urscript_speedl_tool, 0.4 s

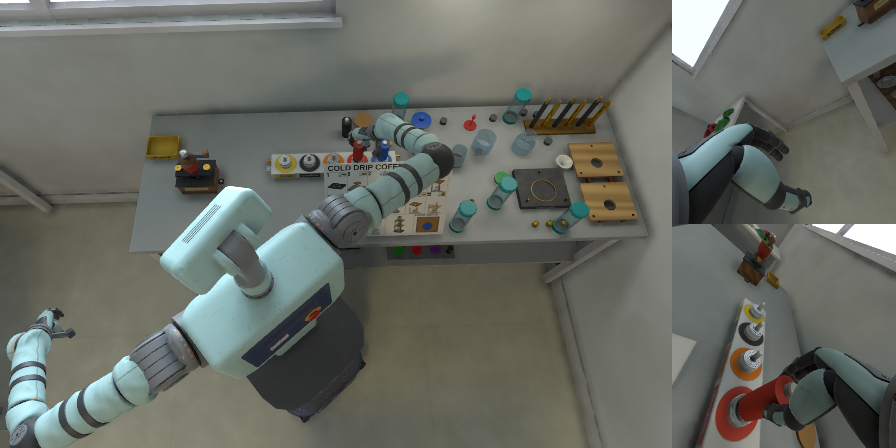R 68 1278 850, 0 100 3, -85 -2 53, 30, tips 12 19 104, 17 62 105, 2 62 105. L -819 1278 232, 0 100 0, 56 0 -83, 51, tips 13 -8 105, 18 -71 106, 4 -71 105. Base. Camera 1419, -1 92 40, 100 1 0

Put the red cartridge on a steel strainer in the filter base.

speedl(in_tool([0.001, 0.000, 0.022, 0.00, 0.00, 0.00]), a=5) # right
rq_move(206) # right
set_thumb([0.000, 0.000, 0.000]) # right
set_index([0.000, 0.000, 0.000]) # right
set_middle([0.000, 0.000, 0.000]) # right
speedl(in_tool([0.000, 0.000, 0.000, 0.00, 0.00, 0.00]), a=5) # left
rq_move(94) # left
set_thumb([0.000, 0.000, 0.000]) # left
set_index([0.000, 0.000, 0.000]) # left
set_middle([0.000, 0.000, 0.000]) # left
set_base([0.000, 0.000, 0.000])
